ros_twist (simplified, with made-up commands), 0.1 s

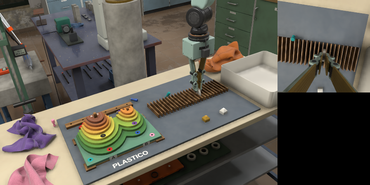R 699 14 68, 0 0 -100, -38 -92 0, 9. Camera 116 1029 751, 59 -62 -52, -75 -65 -9

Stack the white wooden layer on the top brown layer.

twist: {linear: {x: 0.002, y: 0.004, z: 0.040}, angular: {x: 0.00, y: 0.00, z: 0.00}}
gripper: {position: 0.000}
